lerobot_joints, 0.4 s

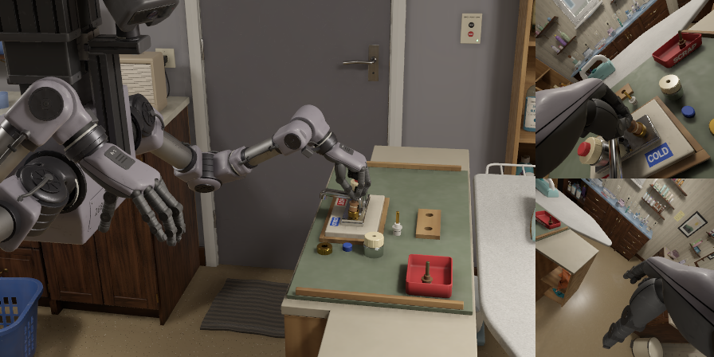R joints 50 96 120 -79 98 -150, 305 -370 417, 0 0 -100, 100 0 0, 96, tips 15 -12 123, 26 105 124, 5 106 125, -16 106 122, -40 102 103. L joints 15 44 113 39 -81 16, 533 442 113, 8 1 -100, -100 1 -8, 0, tips 15 -47 121, 21 -53 125, 5 -58 127, -12 -43 56, -28 -40 51. Torso joints 674. Base. Camera 728 -1313 927, -21 89 -40, 98 21 -4
{"right_j1.pos": 49.9, "right_j2.pos": 95.8, "right_j3.pos": 119.7, "right_j4.pos": -78.6, "right_j5.pos": 98.4, "right_j6.pos": -150.1, "right_grip.pos": 100, "right_thumb_x.pos": 15.0, "right_thumb_y.pos": -12.0, "right_thumb_z.pos": 123.1, "right_index_x.pos": 25.9, "right_index_y.pos": 105.4, "right_index_z.pos": 124.4, "right_middle_x.pos": 5.0, "right_middle_y.pos": 106.3, "right_middle_z.pos": 125.3, "right_ring_x.pos": -16.1, "right_ring_y.pos": 106.2, "right_ring_z.pos": 121.7, "right_little_x.pos": -39.7, "right_little_y.pos": 102.0, "right_little_z.pos": 103.2, "left_j1.pos": 14.9, "left_j2.pos": 44.2, "left_j3.pos": 113.3, "left_j4.pos": 39.1, "left_j5.pos": -81.0, "left_j6.pos": 15.6, "left_grip.pos": 0, "left_thumb_x.pos": 15.2, "left_thumb_y.pos": -46.7, "left_thumb_z.pos": 120.9, "left_index_x.pos": 20.9, "left_index_y.pos": -52.6, "left_index_z.pos": 124.8, "left_middle_x.pos": 5.0, "left_middle_y.pos": -58.0, "left_middle_z.pos": 126.6, "left_ring_x.pos": -11.8, "left_ring_y.pos": -43.1, "left_ring_z.pos": 55.7, "left_little_x.pos": -27.7, "left_little_y.pos": -39.8, "left_little_z.pos": 51.0, "t1.pos": 674.1, "forward.pos": 0.0, "left.pos": 0.0, "turn_left.pos": 0.0}

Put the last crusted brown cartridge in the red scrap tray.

{"right_j1.pos": 49.9, "right_j2.pos": 95.7, "right_j3.pos": 119.7, "right_j4.pos": -78.6, "right_j5.pos": 98.4, "right_j6.pos": -150.1, "right_grip.pos": 100, "right_thumb_x.pos": 15.0, "right_thumb_y.pos": -12.0, "right_thumb_z.pos": 123.1, "right_index_x.pos": 25.9, "right_index_y.pos": 105.4, "right_index_z.pos": 124.4, "right_middle_x.pos": 5.0, "right_middle_y.pos": 106.3, "right_middle_z.pos": 125.3, "right_ring_x.pos": -16.1, "right_ring_y.pos": 106.2, "right_ring_z.pos": 121.8, "right_little_x.pos": -39.7, "right_little_y.pos": 102.0, "right_little_z.pos": 103.2, "left_j1.pos": 15.5, "left_j2.pos": 44.4, "left_j3.pos": 113.5, "left_j4.pos": 39.5, "left_j5.pos": -81.8, "left_j6.pos": 15.7, "left_grip.pos": 0, "left_thumb_x.pos": 20.3, "left_thumb_y.pos": -76.1, "left_thumb_z.pos": 103.0, "left_index_x.pos": 18.9, "left_index_y.pos": -33.6, "left_index_z.pos": 115.4, "left_middle_x.pos": 5.0, "left_middle_y.pos": -35.1, "left_middle_z.pos": 112.7, "left_ring_x.pos": -11.6, "left_ring_y.pos": -42.3, "left_ring_z.pos": 56.3, "left_little_x.pos": -27.5, "left_little_y.pos": -39.9, "left_little_z.pos": 50.9, "t1.pos": 674.1, "forward.pos": 0.0, "left.pos": -0.2, "turn_left.pos": 0.0}
